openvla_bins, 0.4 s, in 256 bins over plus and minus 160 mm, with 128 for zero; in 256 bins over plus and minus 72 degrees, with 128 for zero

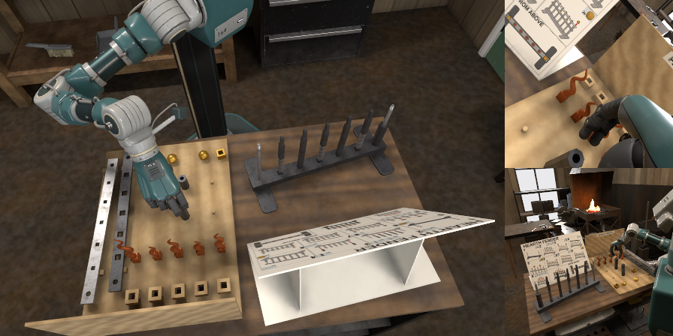R -179 72 789, 4 52 85, 47 74 -48, 35, tips 15 22 125, 24 72 125, 7 72 125, -10 40 66, -21 39 59. Base. Camera 823, -4 -53 -85

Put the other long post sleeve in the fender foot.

128 130 133 128 128 128 95 128 128 128 128 128 128 128 128 128 128 128 128 128 128 128 128 128 128
